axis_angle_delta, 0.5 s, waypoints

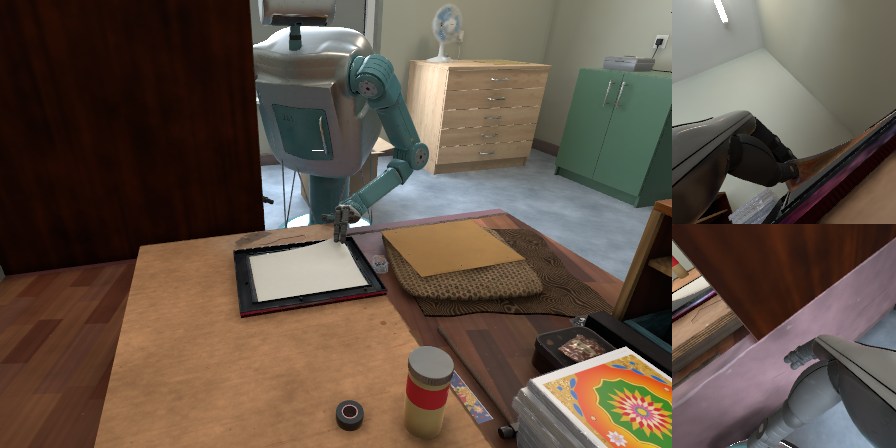R 308 -102 30, -20 81 -54, 91 -4 -40, 96, tips 15 -12 123, 21 106 124, 4 106 125. L 485 288 112, 84 28 -47, -43 -18 -88, 0, tips 15 -39 125, 22 -50 125, 4 -49 125. Camera 1338 709 616, -80 -41 -44, -46 89 2

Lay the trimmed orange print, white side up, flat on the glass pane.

right rotation: 0.01 -0.92 -0.40 0.1
left position: -0.6 -0.3 -0.3; rotation: 0.23 0.26 0.94 0.1; thumb: 0.1 -0.9 -0.2; index: -0.1 0.5 -0.2; middle: 0.0 0.1 -0.1
